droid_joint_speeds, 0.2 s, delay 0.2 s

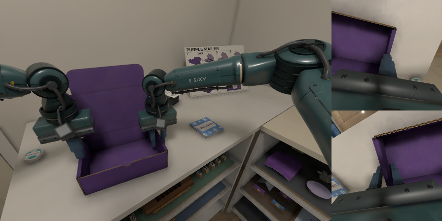R joints 112 26 -113 93 -71 77 -125, 475 -101 49, 0 0 -100, -11 99 0, 24. L joints 121 31 -116 101 -65 77 -114, 448 125 87, 1 0 -100, -10 100 0, 0. Torso joints 243. Base. Camera 113 -25 394, 82 -23 -52, -27 -96 0

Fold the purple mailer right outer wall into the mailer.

[0.03, 0.00, 0.04, -0.02, 0.02, 0.05, -0.01, 0.78, 0.00, 0.00, 0.00, 0.00, 0.00, 0.00, 0.00, 1.00, 0.000, 0.000, 0.000, 0.00]
